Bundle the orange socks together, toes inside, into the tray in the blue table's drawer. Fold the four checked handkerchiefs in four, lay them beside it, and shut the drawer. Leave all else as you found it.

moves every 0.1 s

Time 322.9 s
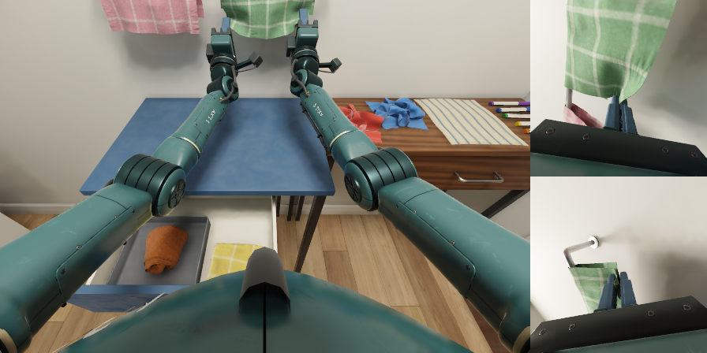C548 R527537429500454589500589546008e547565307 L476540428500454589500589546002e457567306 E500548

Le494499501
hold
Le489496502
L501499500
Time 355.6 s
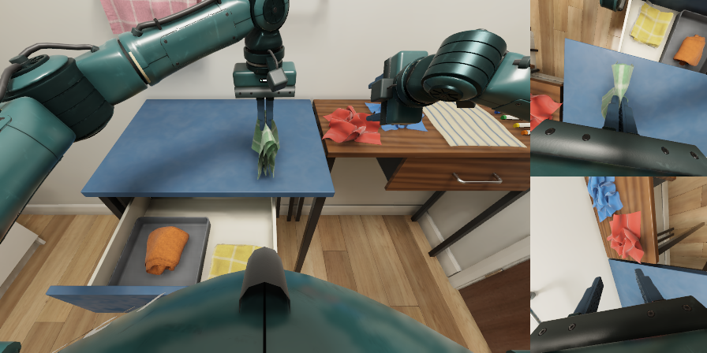C548 R561562361500564577500577436056e624540280 L502574352501600499400501500003e440535313 E500548

hold
hold
hold
hold
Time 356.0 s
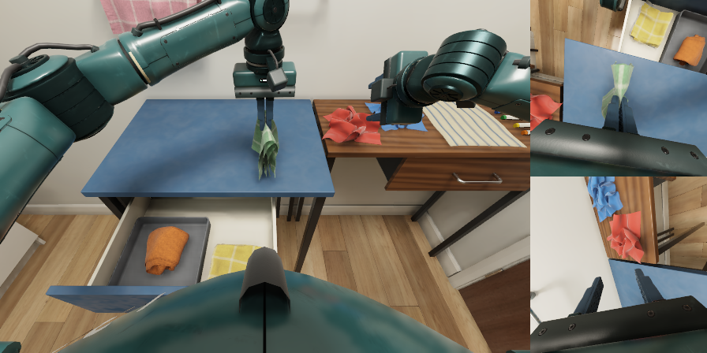C548 R561563361500564577500577436056e624540280 L502574352501600499400501500003e440535313 E500548

hold
hold
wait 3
L500500496
L501499492
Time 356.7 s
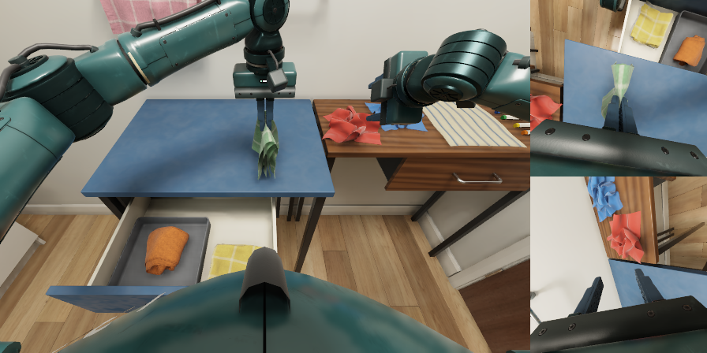C548 R561563361500564577500577436056e624540280 L502574351501600499400501500003e439535313 E500548

L502499486501500499500
L502499481501500498500
L503499475500500498500
L505499472500500498500
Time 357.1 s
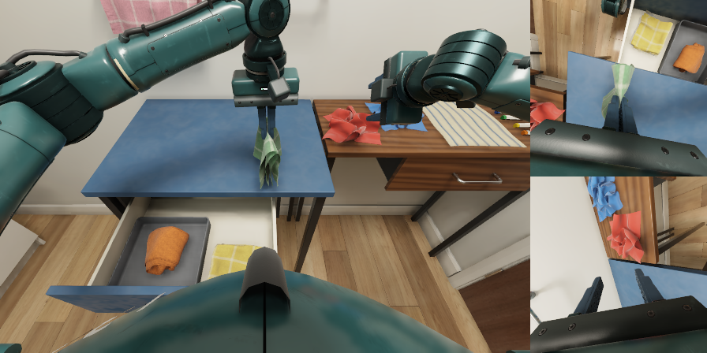C548 R561563361500564577500577436056e624540280 L503573342503600500400503500003e435536313 E500548

L506500471500500498500
L506500472500500497500
L507500472499501497500
L508501472499501497500
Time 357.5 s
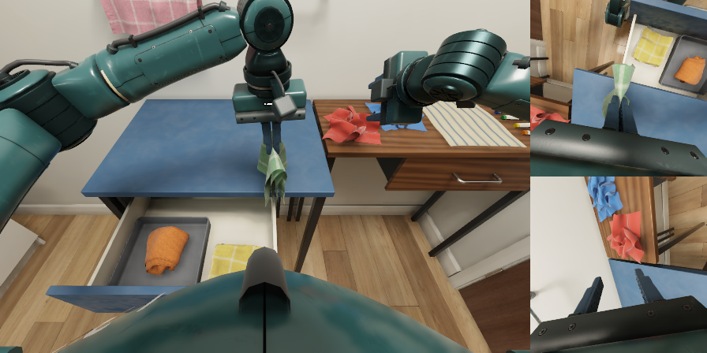C548 R561563361500564577500577436056e624540280 L506573331507600500400507501003e432538312 E500548

L510504473499500497500
L511506472500500497500
L513509472500500497500
L513512473500500497500e501508500
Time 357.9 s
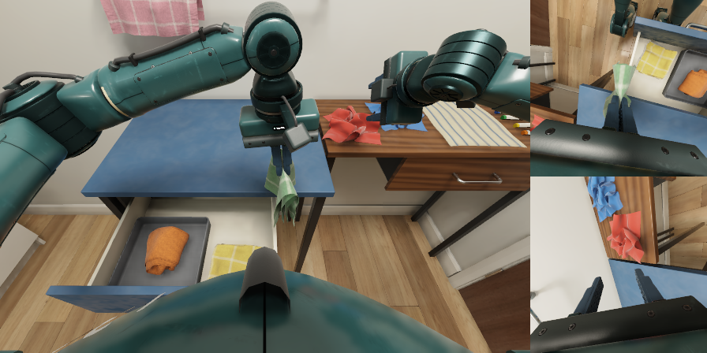C548 R561562361500564577500577436056e624540280 L511576319511599501401511500003e432541312 E500548

L513514475499500496500e503508500
L513515476499500496500
L513516479499500497500
L512517483500500497500
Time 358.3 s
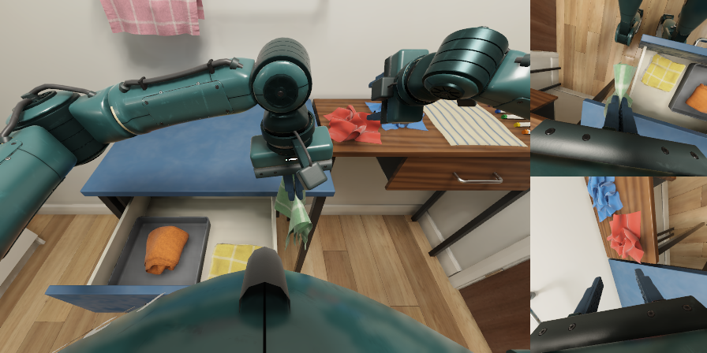C548 R561562361500564577500577436056e624540280 L516582310516599500401516500003e434545312 E500548

L511519486500500497500
L510521488500500497500
L510524489500500497500
L510527490500500497500
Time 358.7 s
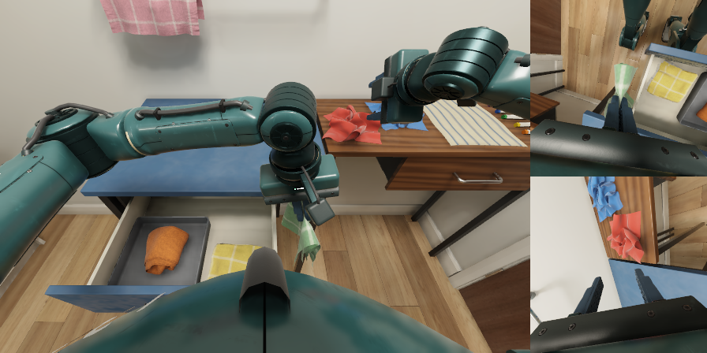C548 R561562361500564577500577436056e623540280 L520591305520598500402520500003e436551312 E500548

L508529492
L506530495500500497500
L503530497500500496500
L500530499500500495500
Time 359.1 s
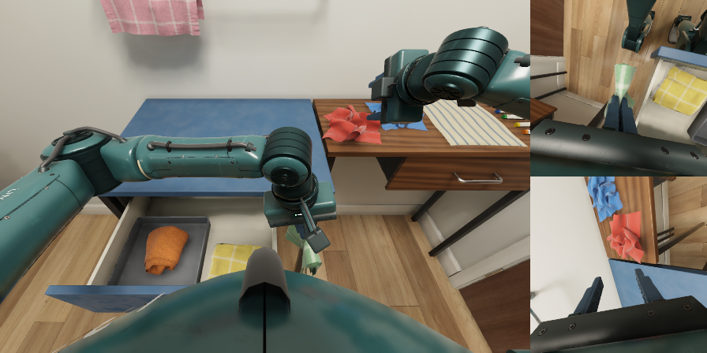C548 R561562361500564577500577436056e624540280 L522604302525597500403525500003e435559310 E500548

L497530500500500494500
L493530500500500493500
L489525501500500493500
L485519501500500492500
